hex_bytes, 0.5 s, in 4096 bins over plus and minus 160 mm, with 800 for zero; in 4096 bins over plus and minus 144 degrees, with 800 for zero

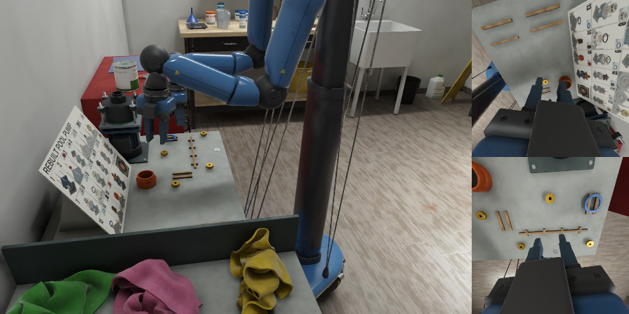R -211 571 1258, 0 100 0, -30 0 95, 35. L -222 466 905, -8 100 -1, -97 -7 25, 32. Base. Camera 724, 1 50 86, 100 -1 0

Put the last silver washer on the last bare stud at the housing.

2627E7BFF7FE801814A15800800800800800800AA1800800800
